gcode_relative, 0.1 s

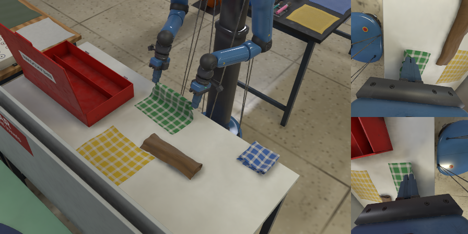R 362 -93 104, 30 0 -95, -95 0 -30, 2. L 362 162 105, 30 -1 -95, 95 0 30, 2. Base. Camera 1357 899 1305, -53 -45 -72, -67 74 3

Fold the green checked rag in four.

T1 G91 G1 X-7.1 Y0.5 Z-10.1 A-0.1 B1.1 C0.0 S0.0
T2 G91 G1 X-7.9 Y0.4 Z-9.9 A0.0 B1.2 C0.1 S0.0
